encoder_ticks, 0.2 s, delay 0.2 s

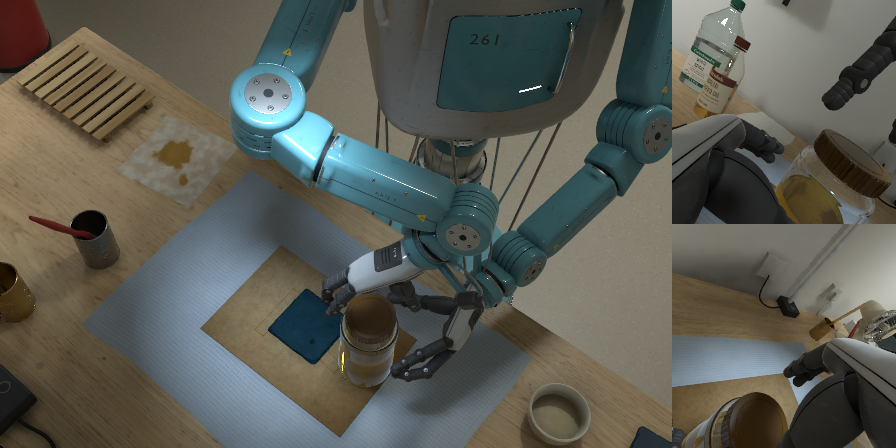R joints 88 32 -96 94 69 -115 156, 476 -253 215, 1 0 -100, -10 -99 0, 96, tips 15 -12 123, 22 106 124, 4 106 125. L joints 41 -3 -71 56 23 2 91, 477 -211 118, -9 -96 -28, -100 9 0, 96, tips 15 13 123, 21 -105 124, 4 -106 126. Torso joints 372. Camera 957 -380 1182, -54 8 -84, 12 99 2
3046,2416,960,3115,2828,738,3824,96,15,-12,123,22,106,124,4,106,125,2510,2016,1245,2683,2312,2074,3085,96,15,13,123,21,-105,124,4,-106,126,372

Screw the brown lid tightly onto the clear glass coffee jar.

3161,2418,902,3135,2928,740,3828,96,15,-13,123,22,105,124,4,106,125,2516,2145,1244,2854,2333,2019,3107,96,15,13,123,21,-105,124,4,-106,126,373
